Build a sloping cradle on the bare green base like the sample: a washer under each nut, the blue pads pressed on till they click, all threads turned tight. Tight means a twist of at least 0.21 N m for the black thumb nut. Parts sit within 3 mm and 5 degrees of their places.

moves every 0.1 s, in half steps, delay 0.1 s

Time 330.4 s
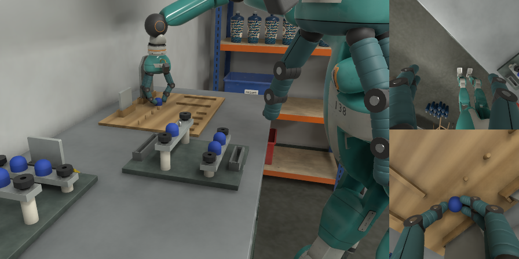C521 R470570514500600500414500449021t500481646i512518647m488520646e534482539 L531521323500600500458500591126t500575645i512426647m488426647e603459307

Rt500501500i500499500m500498500
Rt500510496i500492497m500493498
Rt500520492i500484494m500487495
Rm500486495
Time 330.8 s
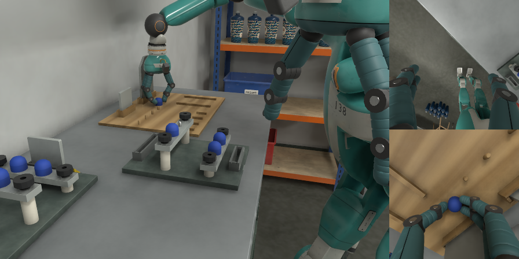C521 R470570514500600500414500449020t500481646i512517647m488519647e534482539 L531521323500600500458500591126t500575645i512426647m488426647e603459307

hold
R500488500t500517493
R500468500500502500500t500516493i500487495
R500446491500506500500m500487495
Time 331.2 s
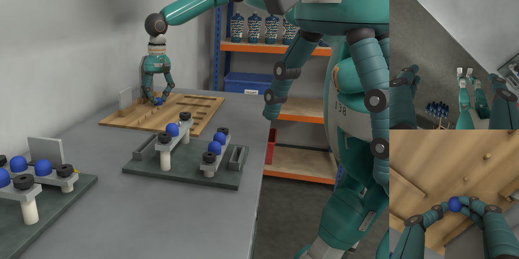C521 R470569514500600500414500449017t500483645i512516646m488518646e534481539 L531521323500600500458500591126t500575645i512426647m488426647e603459307

R498430479500512500500
R495424453500520500500t500515494
R490430422500526500500
R488450394500526500500t500516493
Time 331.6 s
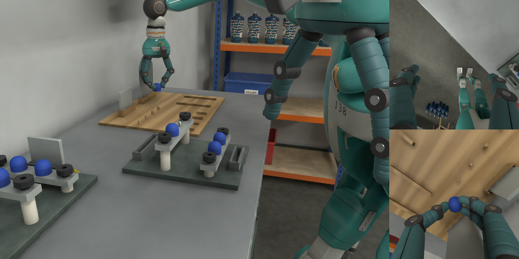C521 R469554508500600500409500458017t500483645i512516646m488518646e536479539 L531521323500600500458500591126t500575645i512426647m488426647e603459307

R487474379500526500500
R491490373500528500500e443496439
R499496371500528500500
R510498372500528500500
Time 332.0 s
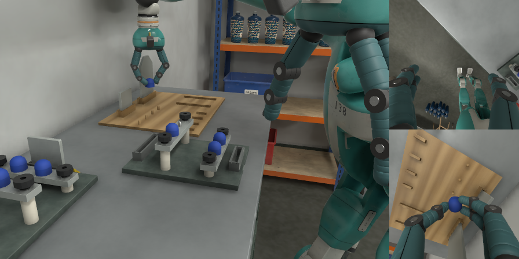C521 R467547483500600500403500477017t500483645i512516646m488518646e525478530 L531521323500600500458500591126t500575645i512426647m488426647e603459307

R524502377500528500500
R538500378498528501500e463494440
R549500382498528501500e471486441
R558500388498528501500
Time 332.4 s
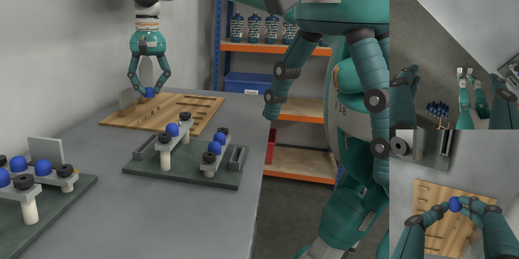C521 R472547455500600500400500498017t500483645i512516646m488518646e515478516 L531521323500600500458500591126t500575645i512426647m488426647e603459307

R566500394500528500500
R561500407500526500500
R553504422500522500500
R541504439497514499500
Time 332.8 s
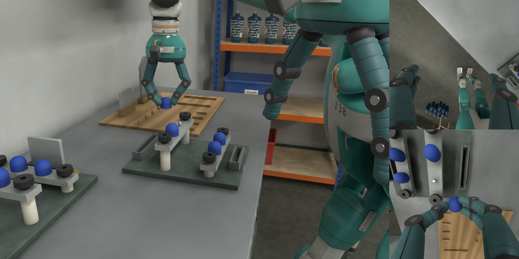C521 R486547432499600500402499518017t500483645i512516646m488518646e510476502 L531521323500600500458500591126t500575645i512426647m488426647e603459307

R530506456497506499500
R519506475
R506504490
hold
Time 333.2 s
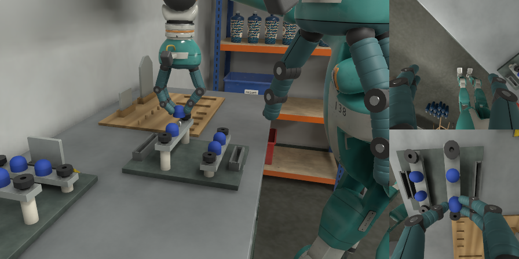C521 R493548422500600500403500525017t500483645i512516646m488518646e507476495 L531521323500600500458500591126t500575645i512426647m488426647e603459307

hold
hold
hold
hold
R502504499505500502500
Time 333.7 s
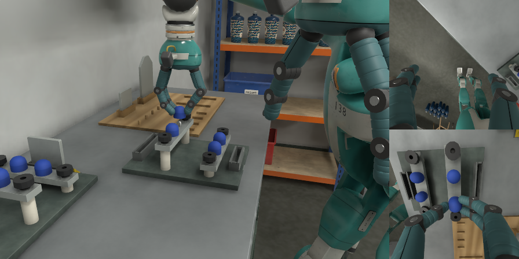C521 R493548421500600499403500525017t500483645i512516646m488518646e507476494 L531521323500600500458500591126t500575645i512426647m488426647e603459307

R501508497508500503500
R500510496505500502500e498496483
R499512498503500501500
R501510502
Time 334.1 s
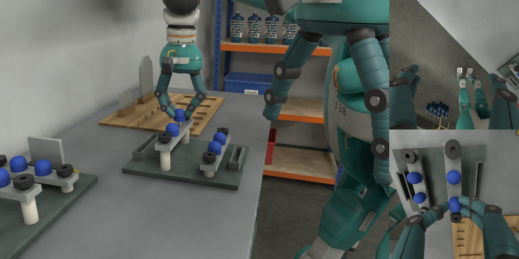C521 R493550421498600503403498525017t500483645i512516646m488518646e507476492 L531521323500600500458500591126t500575645i512426647m488426647e603459307

R501514502
R500510500
R500510500
R500510500
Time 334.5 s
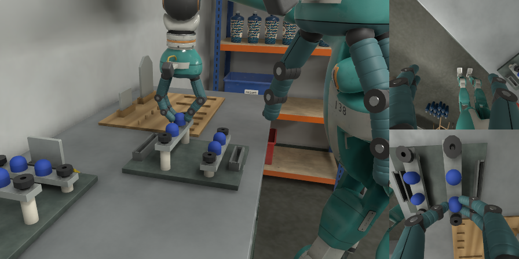C521 R493553421498600504403498525017t500483645i512516646m488518646e507477491 L531521323500600500458500591126t500575645i512426647m488426647e603458307

R500510500
R500510500
R500512500t500517493i500486495m500485494
R500516500t500519492i500484494m500483493
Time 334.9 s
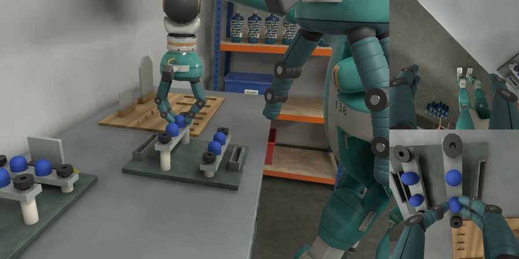C521 R493554421498600503403497525017t500483645i512516646m488518646e506478491 L531521323500600500458500591126t500575645i512426647m488426647e603458307

R500520500t500522490i500481493m500480492
R501524502t500523489
R499526503t500524488i500481492m500481493
R499530503
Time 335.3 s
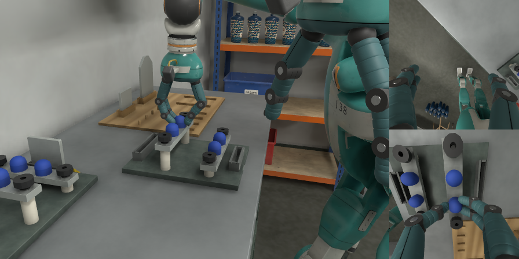C521 R493554421498600503403497525017t500483644i512516646m488518646e506478491 L531521323500600500458500591126t500575645i512426647m488426647e603458307

R499534503i500480492
R499538503m500480492
R496502500500500500500 L495502498
R498502501502500499500 L495502498
